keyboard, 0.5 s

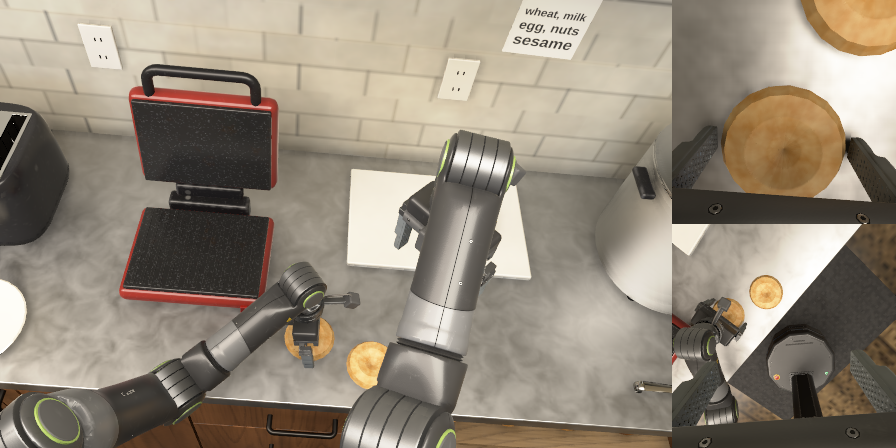R 183 671 410, 0 100 0, 67 0 -74, 110. L 33 1124 514, 11 99 0, -4 0 -100, 110. Camera 1137, 6 81 58, 100 -8 0

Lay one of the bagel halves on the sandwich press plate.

L> r1 x40
